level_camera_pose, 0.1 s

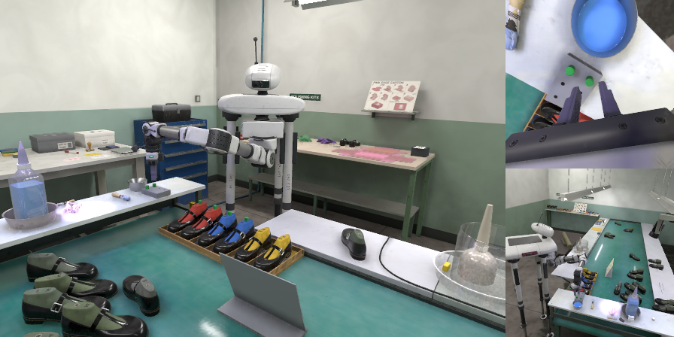R -451 404 1434, 0 100 0, -16 0 99, 30. Base. Camera 1326, 0 24 97, 100 -2 0
R387601608500600500484500599030 B500500500

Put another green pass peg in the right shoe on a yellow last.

R387603608
